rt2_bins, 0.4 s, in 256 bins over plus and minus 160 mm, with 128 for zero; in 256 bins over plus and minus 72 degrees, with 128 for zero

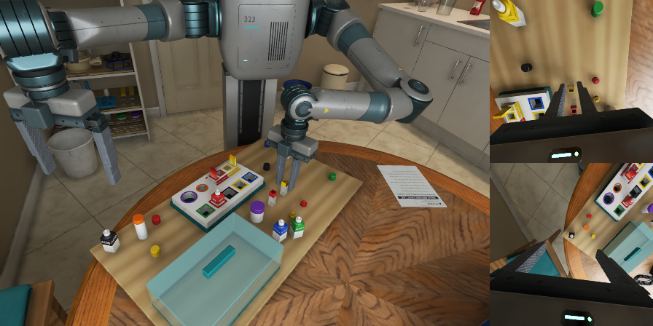R 647 -480 1014, 0 0 -100, 35 94 0, 128. L 523 -10 816, 0 0 -100, 76 66 0, 30. Camera 1129 -252 1382, -78 15 -61, 17 99 3

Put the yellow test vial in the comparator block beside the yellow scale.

0 128 128 128 128 128 128 0 128 128 128 128 128 128 240
